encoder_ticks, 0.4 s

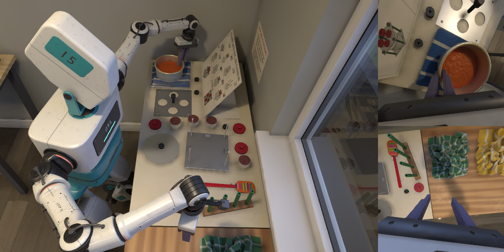R joints 115 37 -97 77 -72 102 -140, 520 -241 238, 0 0 -100, 0 -100 0, 68. L joints 11 97 -26 50 106 -96 -88, 225 726 67, -16 -16 -97, -69 -69 23, 11. Torso joints 254. Base. Camera 558 -571 1172, -12 61 -78, 97 25 5
3360,2475,940,2924,1226,3212,455,68,2169,3154,1751,2620,3250,955,1045,11,254,0,0,2048

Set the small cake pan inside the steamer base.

3359,2477,939,2927,1226,3210,454,68,2086,3230,1790,2629,3334,941,1040,0,255,0,0,2048
